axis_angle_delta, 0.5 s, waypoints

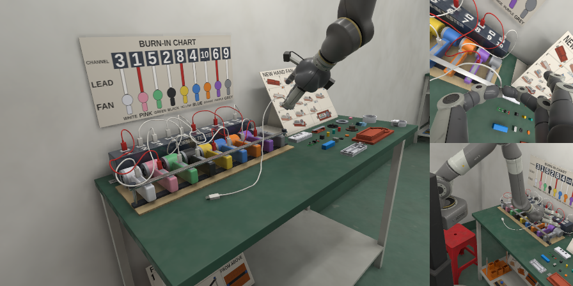R 493 -434 183, 60 -43 -67, -14 -89 44, 5, tips 0 -16 158, 30 95 176, 0 12 161, -30 94 176. Base. Camera 325 423 341, 45 -83 -33, -89 -45 -7

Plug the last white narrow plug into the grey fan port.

position: 7.0 -3.1 -4.9; rotation: 0.36 -0.91 -0.23 32.4; gripper: 0.0; thumb: 0.0 0.8 -0.5; index: 0.0 0.0 0.0; middle: 0.0 -1.4 -0.9; ring: 0.0 0.0 0.0
